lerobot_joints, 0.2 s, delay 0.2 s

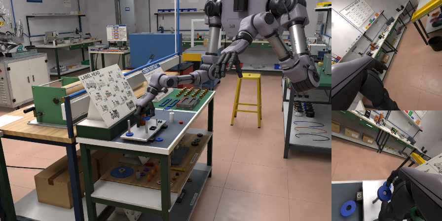R joints 4 -2 89 -3 -56 9, 511 -257 905, 1 7 -100, 99 -12 0, 21, tips 15 21 108, 23 71 110, 5 45 66, -12 41 59, -27 39 54. L joints 14 27 138 -160 104 -172, 438 231 1196, 13 16 -98, -99 11 -12, 96, tips 15 12 123, 26 -105 124, 5 -106 125, -16 -106 122, -40 -102 103. Torso joints 627. Base. Camera 1345 1000 1424, -58 -76 -30, -79 62 -2
{"right_j1.pos": 4.0, "right_j2.pos": -2.0, "right_j3.pos": 89.5, "right_j4.pos": -3.3, "right_j5.pos": -56.2, "right_j6.pos": 8.9, "right_grip.pos": 22, "right_thumb_x.pos": 15.3, "right_thumb_y.pos": 21.3, "right_thumb_z.pos": 108.3, "right_index_x.pos": 23.1, "right_index_y.pos": 70.9, "right_index_z.pos": 110.0, "right_middle_x.pos": 5.0, "right_middle_y.pos": 44.6, "right_middle_z.pos": 66.2, "right_ring_x.pos": -11.6, "right_ring_y.pos": 41.3, "right_ring_z.pos": 59.0, "right_little_x.pos": -27.4, "right_little_y.pos": 38.6, "right_little_z.pos": 53.6, "left_j1.pos": 13.9, "left_j2.pos": 26.6, "left_j3.pos": 137.7, "left_j4.pos": -160.3, "left_j5.pos": 104.2, "left_j6.pos": -171.5, "left_grip.pos": 100, "left_thumb_x.pos": 15.0, "left_thumb_y.pos": 12.0, "left_thumb_z.pos": 123.1, "left_index_x.pos": 25.9, "left_index_y.pos": -105.4, "left_index_z.pos": 124.4, "left_middle_x.pos": 5.0, "left_middle_y.pos": -106.2, "left_middle_z.pos": 125.3, "left_ring_x.pos": -16.1, "left_ring_y.pos": -106.3, "left_ring_z.pos": 121.7, "left_little_x.pos": -39.7, "left_little_y.pos": -102.0, "left_little_z.pos": 103.2, "t1.pos": 626.9, "forward.pos": 0.0, "left.pos": 0.0, "turn_left.pos": 0.0}

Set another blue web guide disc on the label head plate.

{"right_j1.pos": 4.2, "right_j2.pos": -1.8, "right_j3.pos": 83.5, "right_j4.pos": -3.4, "right_j5.pos": -50.5, "right_j6.pos": 9.3, "right_grip.pos": 6, "right_thumb_x.pos": 15.7, "right_thumb_y.pos": 24.3, "right_thumb_z.pos": 107.7, "right_index_x.pos": 23.0, "right_index_y.pos": 66.7, "right_index_z.pos": 108.5, "right_middle_x.pos": 5.0, "right_middle_y.pos": 44.6, "right_middle_z.pos": 65.7, "right_ring_x.pos": -11.7, "right_ring_y.pos": 41.4, "right_ring_z.pos": 58.7, "right_little_x.pos": -27.7, "right_little_y.pos": 39.0, "right_little_z.pos": 53.2, "left_j1.pos": 13.9, "left_j2.pos": 26.7, "left_j3.pos": 137.7, "left_j4.pos": -160.3, "left_j5.pos": 104.2, "left_j6.pos": -171.5, "left_grip.pos": 100, "left_thumb_x.pos": 15.0, "left_thumb_y.pos": 12.0, "left_thumb_z.pos": 123.1, "left_index_x.pos": 25.9, "left_index_y.pos": -105.4, "left_index_z.pos": 124.4, "left_middle_x.pos": 5.0, "left_middle_y.pos": -106.2, "left_middle_z.pos": 125.3, "left_ring_x.pos": -16.1, "left_ring_y.pos": -106.3, "left_ring_z.pos": 121.7, "left_little_x.pos": -39.7, "left_little_y.pos": -102.0, "left_little_z.pos": 103.2, "t1.pos": 626.9, "forward.pos": 0.3, "left.pos": -0.1, "turn_left.pos": 0.0}
